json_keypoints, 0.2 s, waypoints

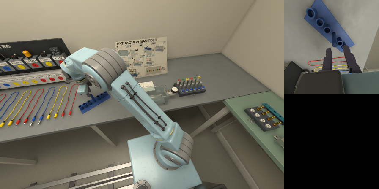R 506 393 110, 0 0 -100, -100 7 0, 28. Base. Head -15 52. Camera 13 165 608, 60 -16 -79, -26 -97 0
{"arm": {"points": [505.9, 392.6, 230.3, 529.4, 391.2, 110.2, 482.0, 394.7, 110.3]}, "base": [0.0, 0.0, 0.000], "head": [-0.262, 0.906]}

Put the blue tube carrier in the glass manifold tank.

{"arm": {"points": [506.6, 391.3, 220.3, 530.1, 389.9, 100.2, 482.7, 393.5, 100.3]}, "base": [0.0, 0.1, 0.000]}
